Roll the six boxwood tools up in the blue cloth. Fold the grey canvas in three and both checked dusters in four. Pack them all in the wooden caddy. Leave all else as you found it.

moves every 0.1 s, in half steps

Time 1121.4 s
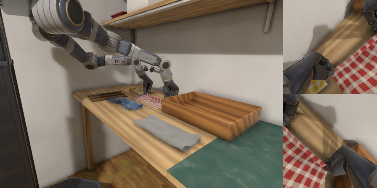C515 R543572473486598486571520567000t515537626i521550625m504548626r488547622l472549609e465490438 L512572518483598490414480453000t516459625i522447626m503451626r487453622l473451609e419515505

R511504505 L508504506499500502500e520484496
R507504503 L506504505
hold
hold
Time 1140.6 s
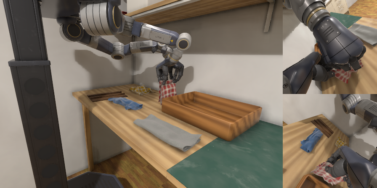C515 R532541456500600500437500578001t515534625i521550625m504550625r487547622l473549609e481469454 L551541469500600500437500578000t515464626i521449626m503450627r487453622l472451609e463499512

R501506494495500496500 L503506495495498496500
R501510494494500495500 L503510495494498495500
R500510496492500494500 L501512498492500494500
R495512502492500494500 L496512505492502494500
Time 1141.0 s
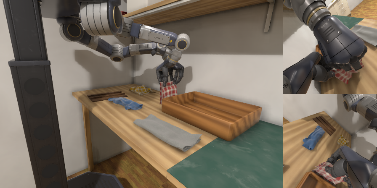C515 R532543455504600494437507577001t515534625i521550625m504550625r487547622l473549609e479471454 L552543469504600494437507577000t515464626i521449626m503450627r487453622l472451609e461503512

R488512512493500492500 L489512513492500494500
R481514520493500492500 L484514519493500492500
R480516523494500495500 L480516523495500493500
R480518523495500496500e478506500 L479518525494500495500
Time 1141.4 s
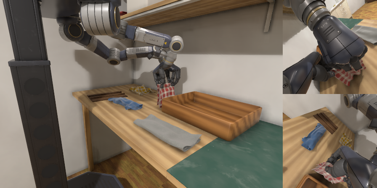C515 R529547459509599489438514577001t515534625i521550625m504550625r487547622l473549609e473473455 L548546473509599489438514577000t515464626i521449626m503450627r487453622l472451609e456508514

R481520522495500496500e473504500 L480520523495500496500
R481522522494500495500e475512501 L481524522495500496500
R481524522495500496500e479514501 L482524523495500497500
R481526522497500496500 L482526523495500497500
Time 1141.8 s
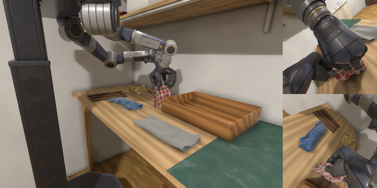C515 R525552464512598485438519576001t515534625i521550625m504550625r487547622l473549609e467475455 L544552478512598485438519576000t515464626i521449626m503450627r487453622l472451609e449514515

R481526522497500496500 L482526523497500496500
R481524522497500496500 L482524523497500496500
R481524522496500498500 L481526522
R481526520 L481526522498500499500
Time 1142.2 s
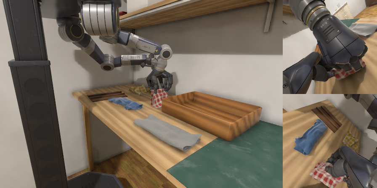C515 R522557469514598483438522576001t515534625i521550625m504550625r487547622l473549609e462478454 L541557483514598483438522576000t515464626i521449626m503450627r487453622l472451609e444519516

R481526520499500497500 L482526523498500499500e483510503
R481526522499500497500 L483526521498500499500e483508503
R482526523499500497500 L482526523499500497500
R483528521 L482528523499500497500
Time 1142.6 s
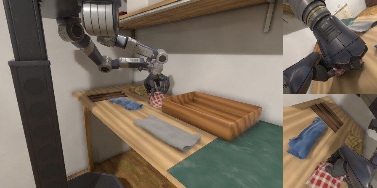C515 R517564475515597481439524575001t515534625i521550625m504550625r487547622l473549609e459482454 L537564489516597481439524575000t515464626i521449626m503450627r487453622l472451609e440521516

R481528520498500499500e496510498 L483530521498500499500
R481526520 L484528519498500499500
R485524517499500497500 L484524519
R487520514 L486518515
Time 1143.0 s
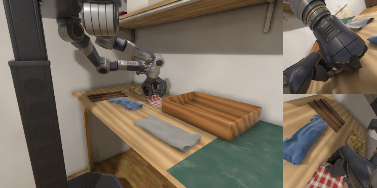C515 R514570479516597480439526575001t514534625i521550625m504550625r487547622l473549609e458485453 L533570494516597480439526575000t515464626i521449626m503450627r487453622l472451609e436524515

R488514512 L489514513
R489510508 L491510509
R493508505 L493508505
R496504503 L496504503500500500500
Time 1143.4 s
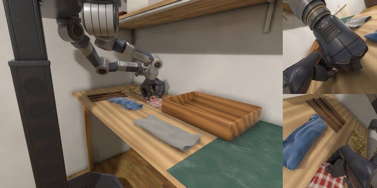C515 R512572482516597480439526575001t515534625i521550625m504550625r487547622l473549610e457486453 L532572495516597480439526575000t515464626i521449626m503450627r487453622l472451609e435525515

hold
hold
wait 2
R499498497502500501500
R499498497503500504500t501513496i499494498m500498499r500502500l499502500 L499498497504500502500t501484495i500505498m501504497r500497500l500498500
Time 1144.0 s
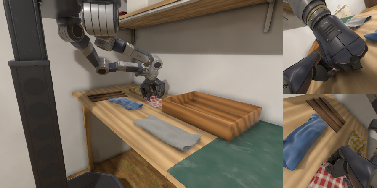C515 R512572482516597480439525575001t515534625i521550625m504550625r487547622l473549610e457486453 L532572496516597480439526575000t515464626i521449626m503450627r487453622l472451609e435525515

R499498497503500504500t501506498i500502500m500504500r500507500l499506500 Lt500493497i500498499m501497498r500493500l500493500
R499496497504500502500t501504499i500509501m500507500r500511501l500508500 L500496500503500504500t500495498r500493500
R499496497505502503500t501494499i500515500m500515500r500514500l500515500 L498496499505500504500t499505499i499495498m500489499r500490500l500488500
R498494499t501493499i500518499m500515499r500509499l500510500 L499494497505500503500t499511499i500483500m500486499r500487500l500488500
